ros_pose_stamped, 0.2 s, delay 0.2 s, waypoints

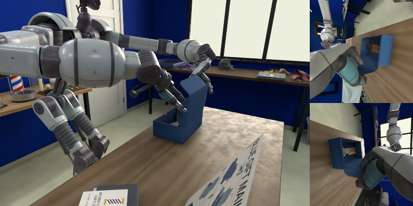R 744 -273 183, 67 15 -73, -26 97 -3, 46, tips 21 24 153, 30 90 155, 6 91 155. L 819 -6 181, 50 -47 -73, 71 70 4, 47, tips 21 -24 153, 30 -91 154, 6 -92 154. Base. Camera 853 -1024 461, -27 90 -33, 96 29 1
right_pose: {position: {x: 0.7444, y: -0.2731, z: 0.1827}, orientation: {x: -0.126, y: 0.921, z: 0.032, w: 0.366}}
right_gripper: {position: 0.0461}
right_thumb: {thumb_x: 0.0212, thumb_y: 0.0240, thumb_z: 0.1531}
right_index: {index_x: 0.0301, index_y: 0.0899, index_z: 0.1545}
right_middle: {middle_x: 0.0061, middle_y: 0.0910, middle_z: 0.1548}
left_pose: {position: {x: 0.8187, y: -0.0056, z: 0.1815}, orientation: {x: 0.366, y: 0.856, z: -0.126, w: 0.343}}
left_gripper: {position: 0.0466}
left_thumb: {thumb_x: 0.0212, thumb_y: -0.0244, thumb_z: 0.1531}
left_index: {index_x: 0.0300, index_y: -0.0907, index_z: 0.1544}
left_middle: {middle_x: 0.0061, middle_y: -0.0921, middle_z: 0.1543}
base: {forward: 0.0000, left: 0.0000, turn_left: 0.000}

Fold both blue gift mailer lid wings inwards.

right_pose: {position: {x: 0.7353, y: -0.2659, z: 0.1816}, orientation: {x: -0.002, y: 0.925, z: -0.017, w: 0.380}}
right_gripper: {position: 0.0317}
right_thumb: {thumb_x: 0.0225, thumb_y: 0.0344, thumb_z: 0.1522}
right_index: {index_x: 0.0301, index_y: 0.0847, index_z: 0.1537}
right_middle: {middle_x: 0.0061, middle_y: 0.0866, middle_z: 0.1535}
left_pose: {position: {x: 0.8074, y: -0.0065, z: 0.1816}, orientation: {x: 0.242, y: 0.892, z: -0.083, w: 0.373}}
left_gripper: {position: 0.0271}
left_thumb: {thumb_x: 0.0218, thumb_y: -0.0379, thumb_z: 0.1510}
left_index: {index_x: 0.0300, index_y: -0.0827, index_z: 0.1534}
left_middle: {middle_x: 0.0061, middle_y: -0.0862, middle_z: 0.1538}
base: {forward: -0.0003, left: 0.0004, turn_left: 0.000}
